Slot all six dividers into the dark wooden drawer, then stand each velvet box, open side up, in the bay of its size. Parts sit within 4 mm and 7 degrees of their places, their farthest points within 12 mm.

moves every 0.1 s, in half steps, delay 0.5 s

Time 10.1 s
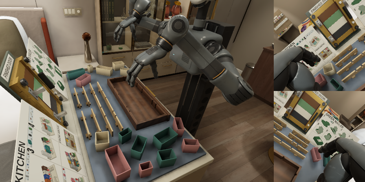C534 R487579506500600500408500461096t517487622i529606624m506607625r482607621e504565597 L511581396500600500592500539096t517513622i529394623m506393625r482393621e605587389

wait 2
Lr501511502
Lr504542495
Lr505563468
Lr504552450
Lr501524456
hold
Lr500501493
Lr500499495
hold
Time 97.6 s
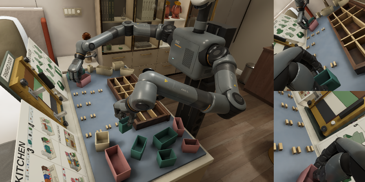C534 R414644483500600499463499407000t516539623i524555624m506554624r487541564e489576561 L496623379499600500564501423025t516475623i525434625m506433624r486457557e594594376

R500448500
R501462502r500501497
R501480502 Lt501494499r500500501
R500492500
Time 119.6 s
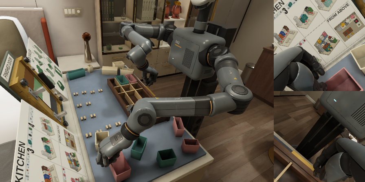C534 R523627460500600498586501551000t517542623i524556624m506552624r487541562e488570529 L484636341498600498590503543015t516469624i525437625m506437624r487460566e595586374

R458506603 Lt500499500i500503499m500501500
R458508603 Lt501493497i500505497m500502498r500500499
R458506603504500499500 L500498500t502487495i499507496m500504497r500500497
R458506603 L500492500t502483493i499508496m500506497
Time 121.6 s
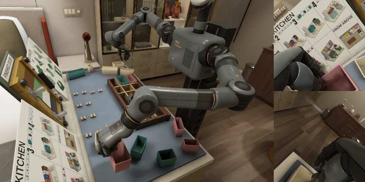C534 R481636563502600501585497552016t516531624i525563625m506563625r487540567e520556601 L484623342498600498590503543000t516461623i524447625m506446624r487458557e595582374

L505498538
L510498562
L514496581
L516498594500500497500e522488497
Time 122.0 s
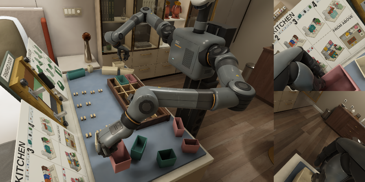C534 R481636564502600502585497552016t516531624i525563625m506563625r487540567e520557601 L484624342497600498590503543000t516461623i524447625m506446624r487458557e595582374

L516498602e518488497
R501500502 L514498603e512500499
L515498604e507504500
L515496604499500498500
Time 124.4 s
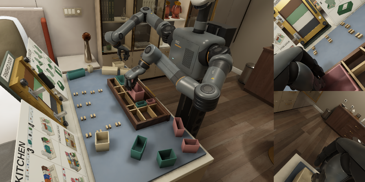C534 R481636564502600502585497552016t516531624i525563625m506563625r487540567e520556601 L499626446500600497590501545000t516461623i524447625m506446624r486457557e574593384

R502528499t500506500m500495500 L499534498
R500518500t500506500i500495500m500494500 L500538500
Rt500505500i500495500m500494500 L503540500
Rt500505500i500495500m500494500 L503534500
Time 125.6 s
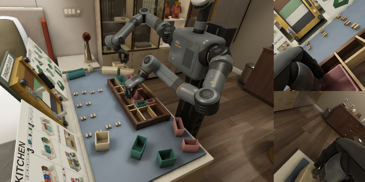C534 R481643564502600502585497553000t517539624i524555625m506555625r487540566e518559600 L499639445500600497590502544000t516461623i524447625m506446624r486457556e576598384

R500442500
R500452500r500501497
R498464501
R497480500
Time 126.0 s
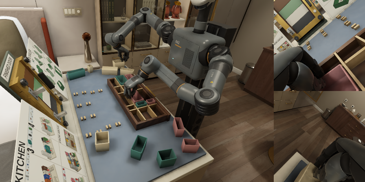C534 R481638564502600502585498553000t517541623i524556625m506554624r487540562e519557601 L499639445500600497590502544000t516461623i524447625m506447624r486457556e576598384

Rr500501499
hold
hold
hold
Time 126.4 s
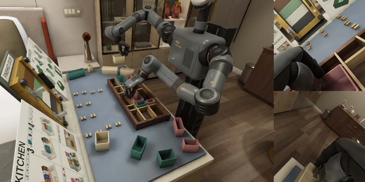C534 R481627564502600502585498552000t517540623i524555625m506554624r487541559e523554602 L499639445499600497590502544000t516461623i524447625m506447624r486457556e576598384

R504500482500504500500 L500504500t502488496i500506497m500504498
R511500457500510500500 L500502500t501496499i500502499m500501499
R517498431500520500500 L500498500t500501500i500499500m500499500
R523498412500526500500 L500490500t500501500i500499500m500499500
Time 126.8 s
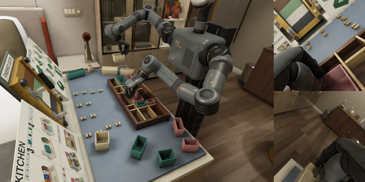C534 R481625564502600502585497552000t517540623i524555625m506554624r487542557e523554602 L499639445499600497590502544000t516461623i524448625m506447624r486457556e576598384

R528498399500530500500e459508473 L500472500t500502500i500498500m500498500e495482496
R532498394500530500500 L502456496t500499500i500501500m500500499
R533496391500532500500 L506456474500502500500t500502500i500497500m500497500
R533498391500532500500 L512468447500506500500t500506500i501492500m500493501r500502504
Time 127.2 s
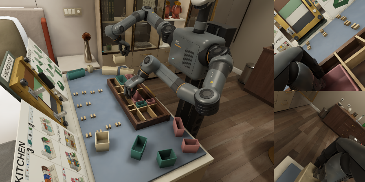C534 R483625558502600502588497548000t517540623i524555625m506554624r487542557e521554601 L499639445500600497590501544000t516462624i524447625m506446624r486457556e576598384

R532498389498532501500 L516480422500508500500t500505500r500503506
R533498388498532501500 L520488404503510500500r500503507
R533498391498532501500e460508455 L523494398503512500500t501501500m500498500r500501506e607454463
R531498392498532501500e462506451 L523496398500512500500r500500504
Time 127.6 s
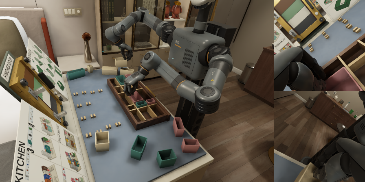C534 R489625536502600502596498528000t517540623i524555625m506554624r487542557e513557596 L499633445500600497590501543002t516464624i524445625m506445623r486457556e576595383

R531498392497532500500e462508443 L522494396500510500500r500500503
R530498390499532498500 L521494394500510500500
R529498393500532500500 L520496397501510502500r500500501
R532498389498532501500 L522496396501510502500
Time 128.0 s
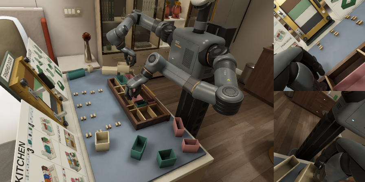C534 R496625513501600502600499505000t517540623i524555625m506554624r487542557e504560587 L503629427500600498593501538014t516469624i525438625m506438625r487460563e591589376

R532498389498532501500e474504435 L522496396500510500500
R530498390498532501500e477498430 L522496396502512499500
R530500390498532501500e482496430 L522496396502512499500
R530500390498532501500i499491496m500493497r500501499 L520496397500510500500
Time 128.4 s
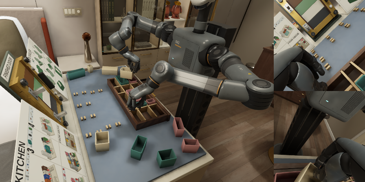C534 R502624489502600502598499481000t517540623i524555625m506554624r487542557e495562575 L507628405500600498596501530015t517469624i525437625m506437624r487460566e612578372

R530500390498532501500 L519496403500510500500
R530500390498534501500 L518496411500510500500
R530500390500532503500e501486418 L514496434500508500500
R530498390498532501500e507480414 L510496456
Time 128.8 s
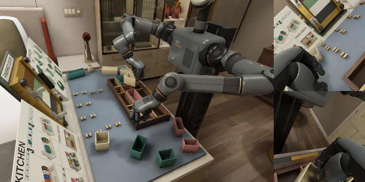C534 R509624466502600502591499459000t517540623i524555625m506554624r487542557e490563560 L512627382500600499598500521015t517469624i525437625m506437624r487460567e625567374

R528498391498532501500e513482415 L507498478
R528500391497532502500e519484413
R527504397497530502500e525484414
R526508405498528501500
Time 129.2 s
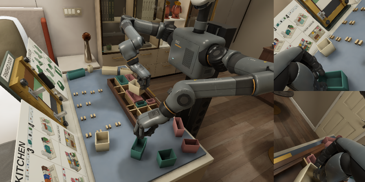C534 R516624443502600503579500439000t517540623i524555624m506554625r486543556e487563543 L516626362500600500599501514015t517469624i525437625m506437624r487460567e629563376

R518514428498522501500
R509518457498514501500
R502512482
hold
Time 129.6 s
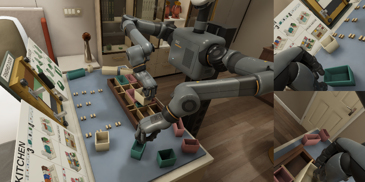C534 R523624419502600502563500422000t517540623i524555624m506554625r486543556e490560524 L517626358500600500599500513015t517469624i525437625m506437624r487460567e629562376

hold
R500500500498500501500
hold
hold
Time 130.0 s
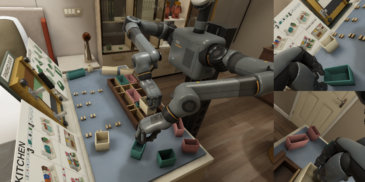C534 R527627406503600503552501415000t517540623i524555624m506554625r486543556e495559511 L518626358500600500599500513015t517469624i525437625m506437624r487460567e629562376

R500512500501502504500
R500526500500504507500
R501532502499502506500
R501532502
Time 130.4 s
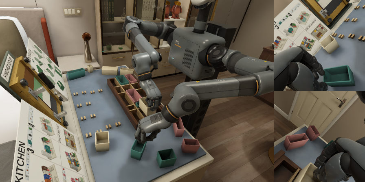C534 R527627406502600502552500414000t517540623i524555624m506554625r486543556e495559511 L517626358500600499599500513015t517469624i525437625m506437624r487460567e629562376

R500538500e503508493
R500542500e503512490
R500536500
R501526502
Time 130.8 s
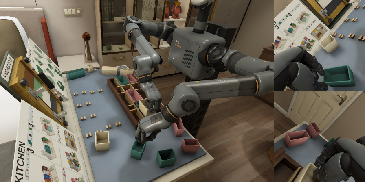C534 R527631406499600502550502414000t517540623i524555624m506554625r486543556e496559510 L517626358500600499599500513015t517469624i525437625m506437624r487460567e629562376

R498514501
R500506500
R500502500
hold
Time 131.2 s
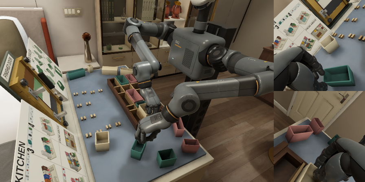C534 R527639406499600501551502414000t517540623i524555624m506554625r486543556e496561508 L517626358500600499599500513015t517469624i525437625m506437624r487460567e629563376

hold
Rt501508498i500496499m500496499 L481502504
R500500500t499500500i500499500m500499500 L459504507
R498496501t500499500i500501500m500501500 L430508513501502502500
R498492501t500499500i500502500m500502500 L410512518e421550482
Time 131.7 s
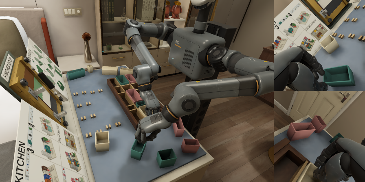C534 R527642406499600501551502414000t517540623i524555624m506554625r486543556e496563508 L517626358500600499599500513015t517469624i525437625m506437624r487460567e629563376

R500472500t500499499i500502499m500503499 L397514522498500501500
R501454504t500502500i500499500m500499500 L392512521
R495456528500494500500t500496500i500504500m500505500 L391512523500500503500
R491470556500488500500t500493500i501506500m500506500r500499505e480484551 L391512523
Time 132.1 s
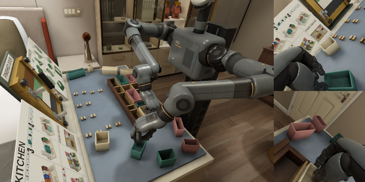C534 R527641406498600501551502414000t516539624i524556625m506554625r486543556e496563508 L512627359500600500599500513015t517469624i525437625m506437624r487460567e626566375

R483484583500484500500i500505500e475486572 L395514521498500504500
R482492602500480497500r500499505e472500589 L403516520
R480498610500478497500r500499505e475508596 L430518515
R480500610502478499500r500499505e482510599 L455518510
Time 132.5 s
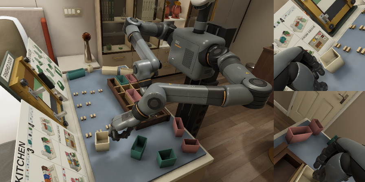C534 R527635407498600501551502414002t516538624i524557624m506556625r486543556e495560509 L490630363499600500599501512015t517469624i525437625m506437624r487460567e607577372

R482500609502478499500r500499504e491508597 L482510503
R483500608502476499500e498506597 L497504500
R482500606502476499500e504508595
R480502610502478499500e511508595
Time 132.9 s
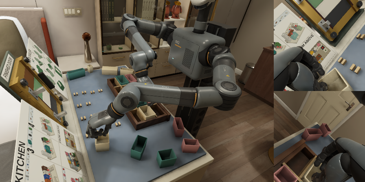C534 R523632425499600500561501421014t516532624i525562624m506562625r487542562e490558524 L468633368498600500599502512015t517469624i525437625m506437624r487460567e586584376

R479502608500478497500e518504595
R481500607500478497500e525498587
R481500607502476499500e530496584
R481500607502476499500e536494578
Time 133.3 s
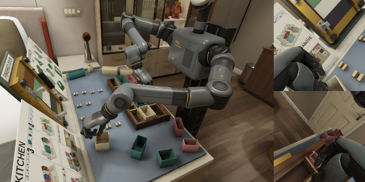C534 R518631448499600500574501432015t516531623i525562624m506563625r487541566e488560545 L464635368498600499599502512015t517469624i525437625m506437624r487460567e580586379

R479500608502478499500
R479500608502478499500
R479500608502478499500
R479502608502478499500
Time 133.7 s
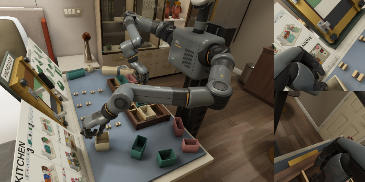C534 R514632472500600499584500445015t516531623i525562624m506563625r487540566e492560566 L464635368498600499599502512015t517469624i525437625m506437624r487460567e580586379

R478502607502478499500
R479502606502476499500
R482508602502478499500
R482514592502482499500
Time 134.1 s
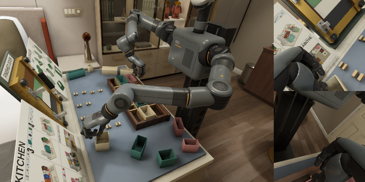C534 R510632495500600499591499460015t516531623i525562624m506563625r487540566e501559583 L464635368498600499599503512015t517469624i525437625m506437624r487460567e580586379

R486522564502486499500
R492526537
R496516515503496500500 L499500498
R498506504
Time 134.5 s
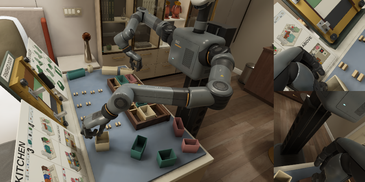C534 R505632518501600499597499475015t516531623i525562624m506563625r487540566e512556595 L465635368498600499599503512015t517469624i525437625m506437624r487460567e580586379

hold
hold
R500512500 L501512502
R500526500t500503500i500498500m500497500 L501526502t500497500i500504500m500503500
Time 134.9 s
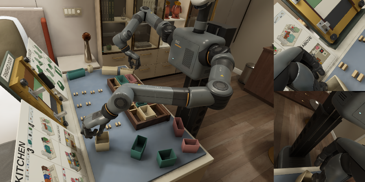C534 R503636530502600499599498483015t516531623i525562624m506563625r487540566e518555599 L464635368498600499599503512015t517469624i525437625m506437624r487460567e580586379

R500532500t500505500i500496500m500495500 L500534500t500495500i499506500m500505500
R500528500i500496500m500495500 L499530498i499506500
R500516500t500505500i500495500m500495500 L500516500t500495500i499506500m500505500
Rt500504500i500495500m500495500 Lt500495500i499506500m500505500
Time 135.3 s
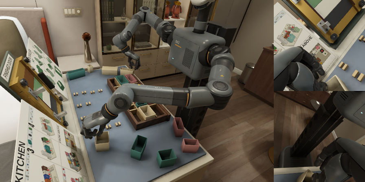C534 R503637530501600500599499484015t516531623i525562624m506563625r487540566e518556599 L464635368497600499599503512015t517469624i525437625m506437624r487460567e580586379

Rt500504500i500495500m500495500 Lt500495500m500505500
Rt500505500i500495500m500495500 Lt500499500i500503499m500503500
Rt501504498i500499499m500498498 Lt501494498i500505498m500502499r500500499
R500498500t502510496i500497498m500496497r500500498 Lt501487495i499507497m500504497r500500497
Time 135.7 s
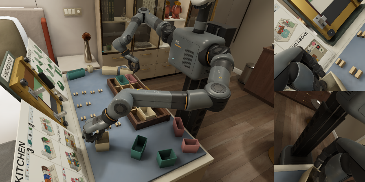C534 R503643530502600500599498484006t517536624i525559625m506558625r487540566e516557598 L464641368498600499599502512005t517464624i524443625m506442624r487460567e580588380

R500492500t502516494i500494497m500494496r500500497 L500492500t502483493i499509496m500505496
R501482502i499493497 L500482500r500500497
R501466502m500493497r500500497 L500464500i499510496m500507497r500500497
R500452500i499492497r500500497 L500452500t502485495r500500497
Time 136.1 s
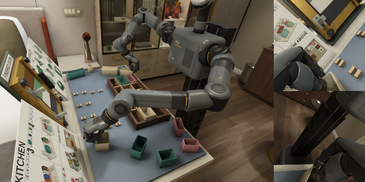C534 R503643530502600500599499484000t516538624i524555625m506554626r487540566e516558598 L465641368497600499599503512000t517463624i524446625m506446625r487460567e580589380

R502444499 L500442500r500500497
R502442499r500500497 L500440500
R501450502 L500448500m500506497r500499497
R501464502 L500464500e499480498
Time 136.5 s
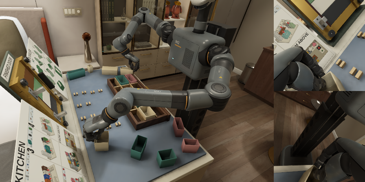C534 R503640530502600500599498484000t517540623i524555624m506554624r487541564e517557599 L464639368498600499599502512000t517461623i524447625m506446624r487460563e580588379

R500480500r500501498 L500480500e499484498
Lr500499499
hold
Rr500501499
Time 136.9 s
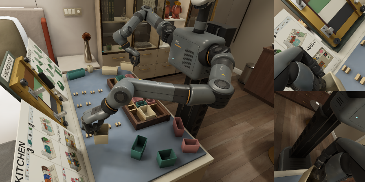C534 R503629530501600500599499484000t517540623i524555624m506554624r487541560e520554600 L464627368497600499599503512000t517461623i524447625m506446624r487460560e580584379

L502500503r500499499
L507500520500498500500
L511498539500496500500
L516498567500494500500
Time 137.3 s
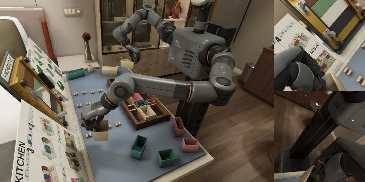C534 R503625530501600500599499484000t517540623i524555624m506554624r487541558e522553601 L464623368498600499599503512000t517461623i524447625m506446624r487458558e580581378

L522498590500492500500
L524498603500490500500
L527498606502490499500
L526498609502490499500
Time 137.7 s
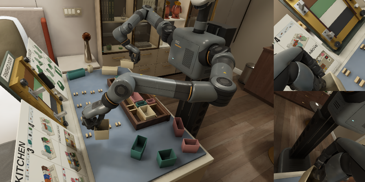C534 R503625530502600500599499484000t517540623i524555624m506554624r487542557e522553601 L465623371497600499599503513000t517461623i524447625m506446624r486457557e581581378

L526498612500490500500
L527498611500490500500e477502509
L528498608500490497500
L526498609500490497500
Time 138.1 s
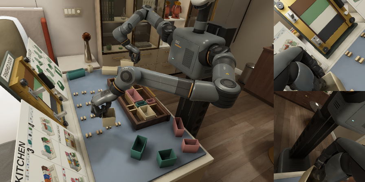C534 R503625530502600500599498484000t517540623i524555624m506554624r487542557e521553601 L470623390497600499598503520000t517461623i524447625m506446624r486457557e584582377

L526498609502490499500t503484494
L526498609500490500500
L525498607500490500500
L526498609500490500500e438508544
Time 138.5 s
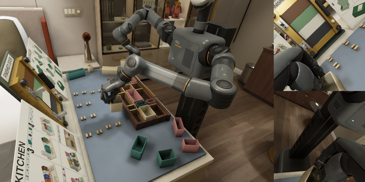C534 R503625530502600500599498484000t517540623i524555624m506554624r487542557e521553601 L475623414497600498596503527000t517461623i524447625m506446624r486457557e582584378

L525498607502490499500e436504551
L525502605502490499500e438506554
L523508594499492498500
L517514569499494498500
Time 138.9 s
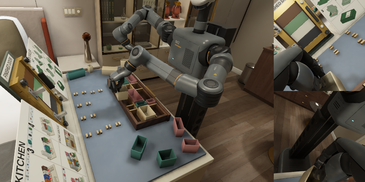C534 R503625530502600500599499484000t517540623i524555624m506554624r486542557e522553601 L481622438497600498594503535000t517461623i524447625m506446624r486457557e573586382

L510516542
L504512517
hold
hold
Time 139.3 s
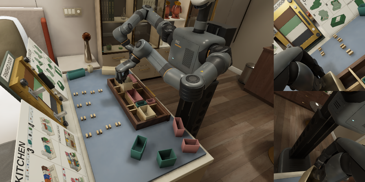C534 R503625530502600500599499484000t517540623i524555624m506554624r486542557e521553601 L486623460497600499591503542000t517461623i524447625m506446624r486457557e560588392

hold
L500512500
L500526500
L502532499
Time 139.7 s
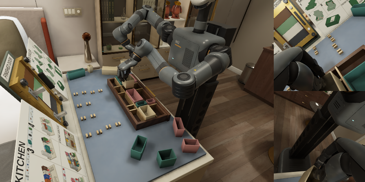C534 R503625530502600500599499484000t517540623i524555624m506554624r486542557e521553601 L488625468498600498590503544000t517461623i524447625m506446624r486457557e554590399

L502532499
L501538502
L501540502
L500534500
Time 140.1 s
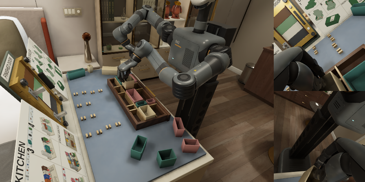C534 R503625530502600500599499484000t517540623i524555624m506554624r487542557e521553601 L488627468498600498590502544000t517461623i524447625m506446624r486457557e555591399

L500526500e503506498
L500516500e500500500
L500508500
hold
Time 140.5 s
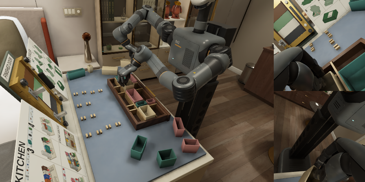C534 R503625530502600500599499484000t517540623i524555624m506554624r486542557e521553601 L488635468498600498590502544000t517461623i524447625m506446624r486457557e556594399

L502506499500500500500
hold
hold
L502502499t502488496i499507498m500504498
